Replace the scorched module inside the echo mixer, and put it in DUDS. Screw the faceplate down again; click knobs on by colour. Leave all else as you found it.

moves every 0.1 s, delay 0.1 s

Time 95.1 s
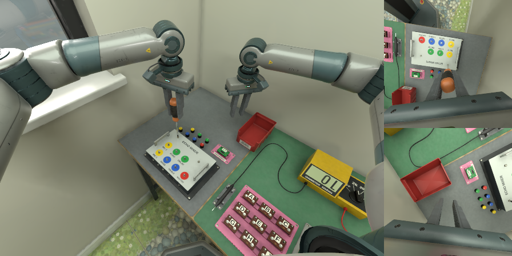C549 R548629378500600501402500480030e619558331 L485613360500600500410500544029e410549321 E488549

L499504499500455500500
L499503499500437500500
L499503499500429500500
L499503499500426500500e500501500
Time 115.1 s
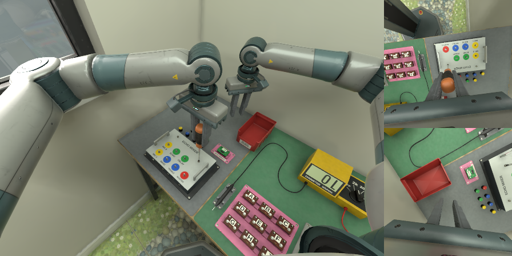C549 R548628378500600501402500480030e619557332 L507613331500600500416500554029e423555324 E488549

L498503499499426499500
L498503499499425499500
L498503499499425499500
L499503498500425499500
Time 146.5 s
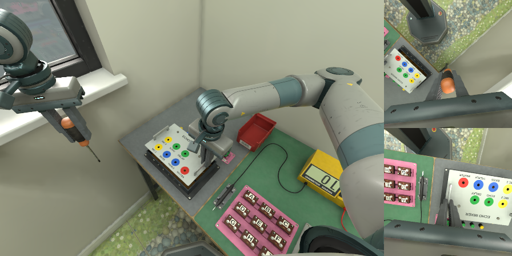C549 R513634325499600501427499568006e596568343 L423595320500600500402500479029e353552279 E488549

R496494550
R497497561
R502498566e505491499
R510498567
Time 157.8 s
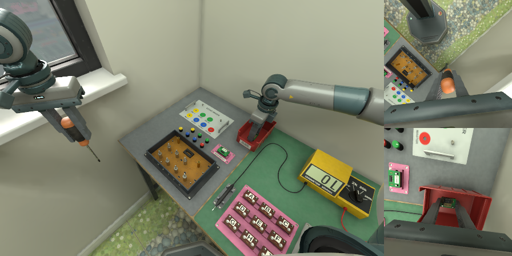C549 R570653368500600500567500574045e636570316 L423595320500600500402500479029e353551279 E488549

hold
hold
hold
hold
hold
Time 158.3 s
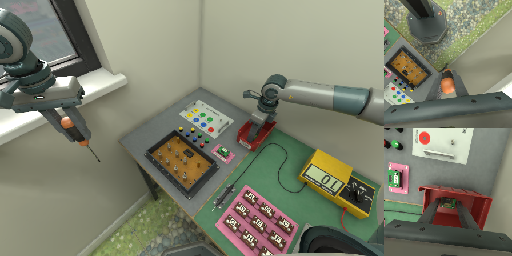C549 R570654368500600500567500574056e636570316 L423595320500600500402500479029e353551279 E488549

R500495499
R500488499
R500475499
R500460499e502481502
R498450498500498500504e501479503
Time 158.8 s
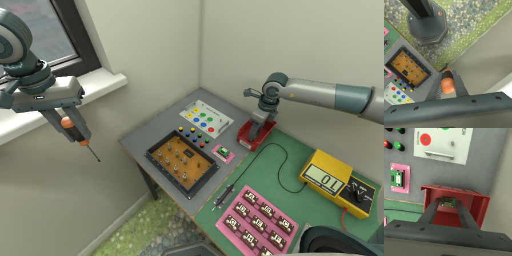C549 R570649368500600500567500574056e637568315 L423595320500600500402500479029e352551278 E488549

R496449497500496500500
R491460494499490500500
R484475490499481500500
R476488486500472500500
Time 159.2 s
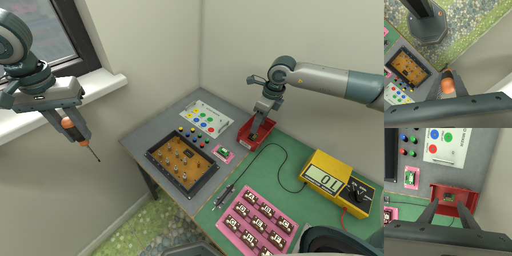C549 R569635367500600500562500578060e637562316 L423595320500600500402500479029e352552279 E488549

R469496481500464500500
R465499479500458500500
R463500477500456500500
R462500477500455500500e481502518
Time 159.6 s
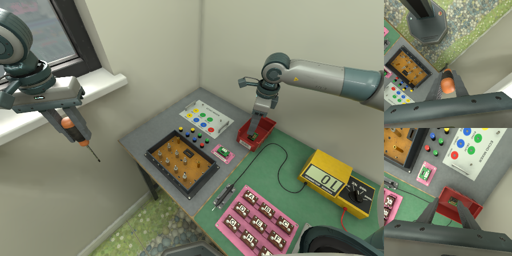C549 R559633362500600500527500596060e633563320 L423595320500600500402500479029e353552279 E488549

R462500477500455500500e477502520
R462500477500455500500e477501520
R463500478500455500500
R464501478500456500500
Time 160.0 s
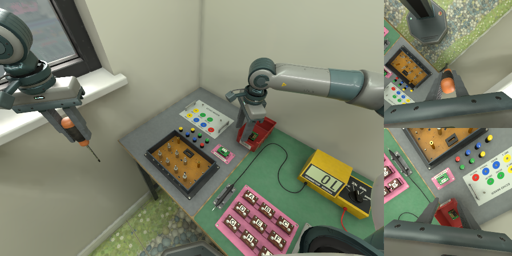C549 R547633354500600500476500597060e626563326 L423595320500600500402500479029e353552279 E488549

R465503479499458500500
R470510481499464500500
R477521485500472500500
R485528490500482500500
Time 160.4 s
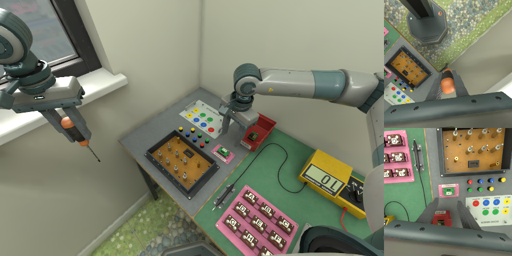C549 R536635348500600500436500577060e619566332 L423595320500600500402500479029e353552279 E488549

R492529494500490500500
R497522497
hold
hold
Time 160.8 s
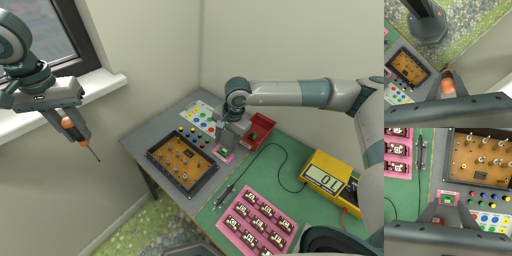C549 R533644346500600500427500568060e617570332 L423595320500600500402500479029e353552278 E488549

hold
hold
R500503499
R501508499
R501514499
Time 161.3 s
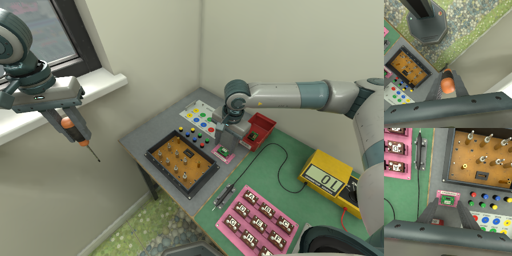C549 R533645346500600500427500568060e617571332 L423595320500600500402500479029e353552278 E488549

R501518499
R501518499
R501515500
R501509500
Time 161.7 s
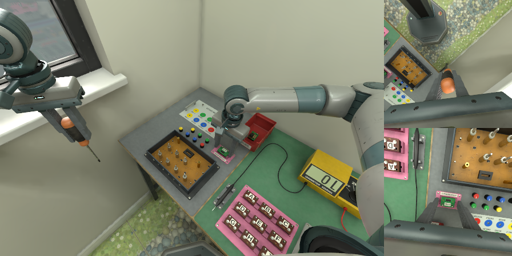C549 R534651346500600500427500568060e617574331 L423595320500600500402500479029e353552278 E488549

hold
hold
hold
R500500499500500501460
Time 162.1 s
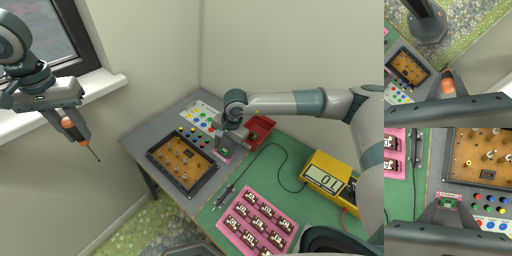C549 R534653347500600500427500568060e617575331 L423595320500600500402500479029e353552278 E488549

R500499499500500501460e499497501
R500499499500500500460
R500499499501500500490
R500499499500500500490
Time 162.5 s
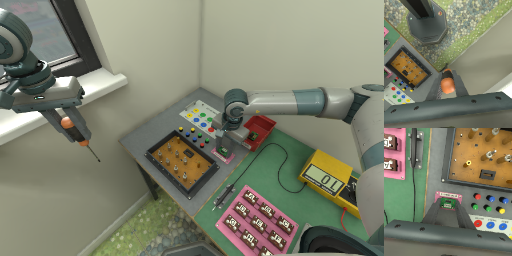C549 R534653347500600500427500568045e617574331 L423595320500600500402500479029e353552279 E488549

R500499499500500500490
R501498499
R500492499
R500484499
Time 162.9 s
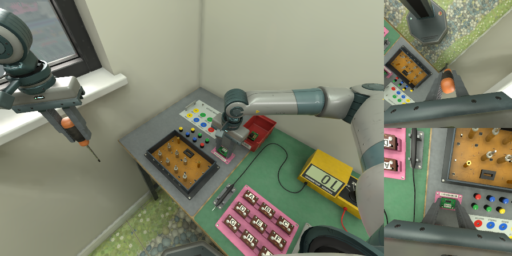C549 R534652346500600500427500568045e617574331 L423595320500600500402500479029e353552278 E488549

R500472499
R499464499
R491464499
R480470499
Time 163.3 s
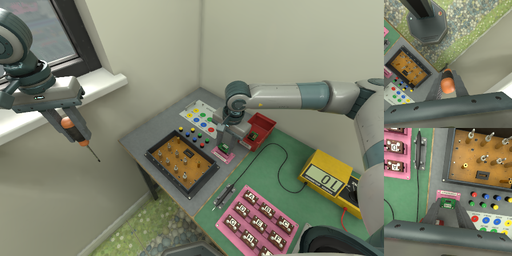C549 R533643347500600500427500568045e617569332 L423595320500600500402500479029e353552279 E488549

R463481498
R448490499
R437496498
R434498498e436504527
